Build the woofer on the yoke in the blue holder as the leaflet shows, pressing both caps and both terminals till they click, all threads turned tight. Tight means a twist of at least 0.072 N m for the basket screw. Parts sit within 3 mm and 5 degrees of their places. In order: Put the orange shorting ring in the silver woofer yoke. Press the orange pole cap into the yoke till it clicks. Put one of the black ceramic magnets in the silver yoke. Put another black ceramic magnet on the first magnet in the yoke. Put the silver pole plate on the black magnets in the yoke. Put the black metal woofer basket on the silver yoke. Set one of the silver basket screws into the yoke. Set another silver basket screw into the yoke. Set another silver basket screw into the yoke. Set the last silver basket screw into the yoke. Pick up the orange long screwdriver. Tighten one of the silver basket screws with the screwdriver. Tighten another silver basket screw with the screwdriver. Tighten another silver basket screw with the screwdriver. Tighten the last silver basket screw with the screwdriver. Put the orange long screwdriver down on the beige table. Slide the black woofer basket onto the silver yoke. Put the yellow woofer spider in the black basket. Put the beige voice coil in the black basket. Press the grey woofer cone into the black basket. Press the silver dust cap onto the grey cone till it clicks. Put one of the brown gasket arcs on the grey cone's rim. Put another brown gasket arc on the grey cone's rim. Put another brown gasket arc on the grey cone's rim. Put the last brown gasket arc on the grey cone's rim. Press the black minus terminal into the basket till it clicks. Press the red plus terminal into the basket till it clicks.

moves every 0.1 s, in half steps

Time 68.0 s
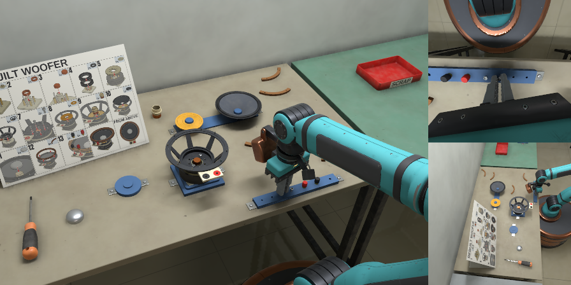C542 R554721453500600500421500438008

R494450501500498500500
R482424504500494500500
R459406511500488500500
R431406522500480500500
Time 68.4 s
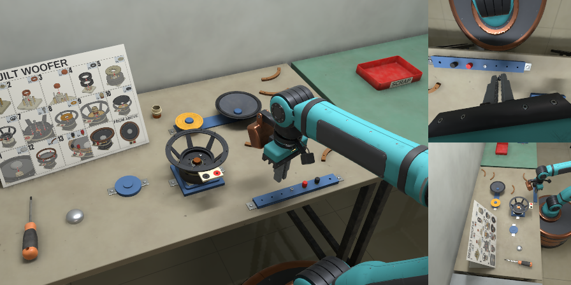C542 R549707454500600501425500434008

R406420528498474499500
R388436534497468500500
R377452536499466501500
R374462536499464501500
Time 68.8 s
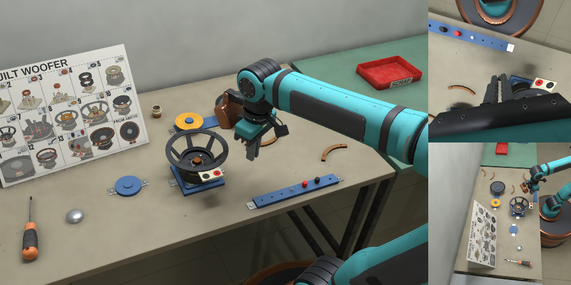C542 R529696461501600500439501421008

R370474536498464501500
R369492537498462501500
R384522533499468503500
R409560525501474502500
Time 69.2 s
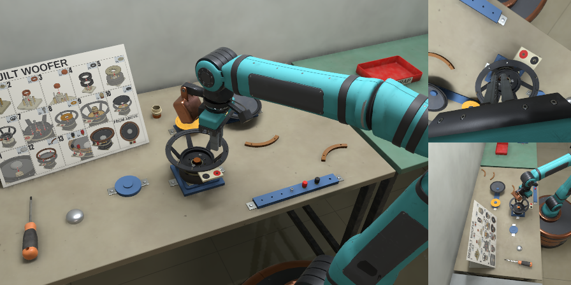C542 R507696467501600500458500409008

R444576514501484502500
R474570505
R494546500
hold
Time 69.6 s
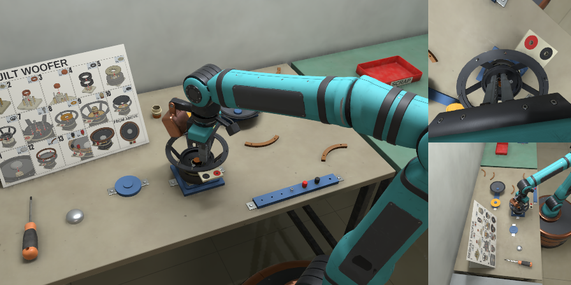C542 R501708468500600500463500407008

R502506499
hold
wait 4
R501496497
hold
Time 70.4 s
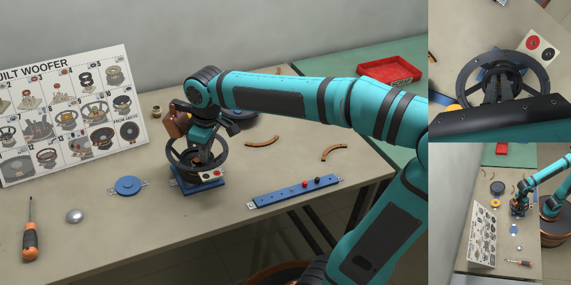C542 R501708469500600500463500407008

hold
hold
R502500499
R502504499
R502508499
